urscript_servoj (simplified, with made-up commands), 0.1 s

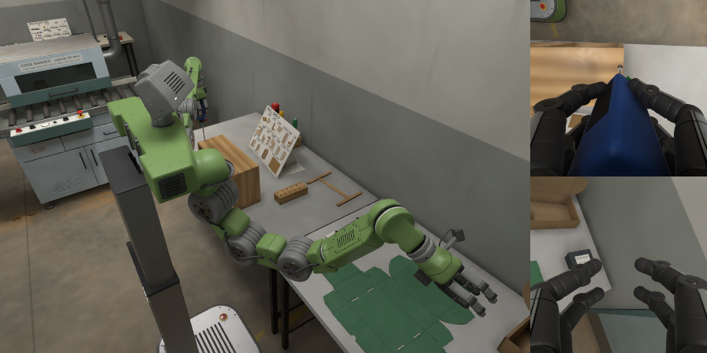R joints 60 36 48 60 34 -108 76, 425 -789 538, 40 -71 -57, -35 -70 63, 35, tips 19 -25 146, 18 26 147, -18 25 147, -18 -25 146. L joints 59 62 39 14 65 -153 -84, 400 705 401, 2 -1 -100, 0 100 -1, 19, tips 23 16 144, 18 -19 145, -18 -13 144, -18 16 144. Torso joints 748. Base. Camera -179 -952 1211, 40 70 -59, 85 -52 -4
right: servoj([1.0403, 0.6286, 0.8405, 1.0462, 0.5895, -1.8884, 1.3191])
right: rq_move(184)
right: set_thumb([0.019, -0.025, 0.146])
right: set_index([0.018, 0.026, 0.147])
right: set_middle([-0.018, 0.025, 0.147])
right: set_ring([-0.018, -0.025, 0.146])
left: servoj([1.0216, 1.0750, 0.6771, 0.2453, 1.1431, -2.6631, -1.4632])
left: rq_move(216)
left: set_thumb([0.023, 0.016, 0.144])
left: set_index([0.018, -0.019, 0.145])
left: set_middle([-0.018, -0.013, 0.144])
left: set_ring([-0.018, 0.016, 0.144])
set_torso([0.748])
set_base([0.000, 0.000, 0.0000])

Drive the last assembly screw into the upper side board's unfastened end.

right: servoj([1.0390, 0.6280, 0.8415, 1.0471, 0.5887, -1.8894, 1.3199])
left: servoj([1.0216, 1.0694, 0.6686, 0.2541, 1.1398, -2.6589, -1.4738])
left: rq_move(246)
left: set_thumb([0.020, -0.015, 0.126])
left: set_index([0.014, 0.027, 0.114])
left: set_middle([-0.021, 0.030, 0.106])
left: set_ring([-0.022, -0.028, 0.113])
set_base([0.000, 0.000, -0.0001])
